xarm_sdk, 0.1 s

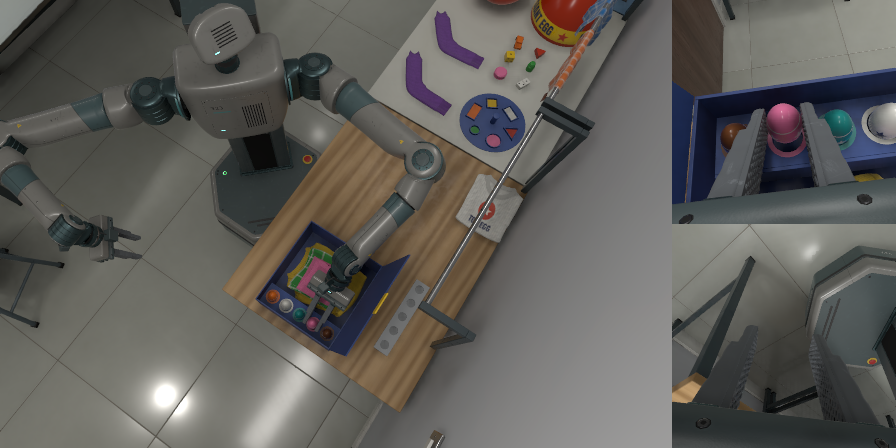R 419 -408 113, 0 34 -94, -100 1 0, 51. L 755 106 116, 51 -49 -70, -70 -72 0, 33. Base. Camera 907 132 1586, -29 7 -95, 18 98 1
right.set_servo_cartesian([419.5, -408.1, 113.2, 179.9, 20.1, -90.5])
right.set_gripper_position(338)
left.set_servo_cartesian([755.3, 105.7, 115.6, 179.9, -45.2, -44.0])
left.set_gripper_position(219)
base.move(0.0, 0.0, 0.0)

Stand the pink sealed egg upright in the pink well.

right.set_servo_cartesian([419.6, -408.2, 113.1, 180.0, 20.1, -90.4])
left.set_servo_cartesian([755.8, 105.5, 114.7, 180.0, -45.3, -44.1])
left.set_gripper_position(203)
base.move(0.0, 0.1, 0.0)
